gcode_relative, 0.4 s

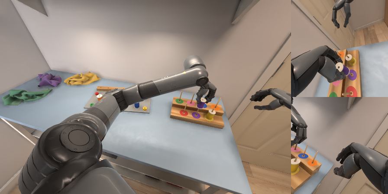R 758 -81 179, 23 44 -87, 71 53 46, 23, tips 17 27 123, 25 66 125, 6 66 125, -14 67 121. L 648 121 150, -3 -2 -100, -84 54 2, 28, tips 17 -23 124, 25 -67 125, 6 -68 125, -13 -41 60. Base. Head 41 40. Camera 115 56 547, 58 50 -64, 66 -75 0

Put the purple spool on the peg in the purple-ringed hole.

T1 G91 G1 X0.0 Y0.0 Z0.0 A0.0 B0.0 C0.0 S22.7
T2 G91 G1 X-0.5 Y-0.6 Z-43.4 A0.0 B0.0 C0.0 S13.5
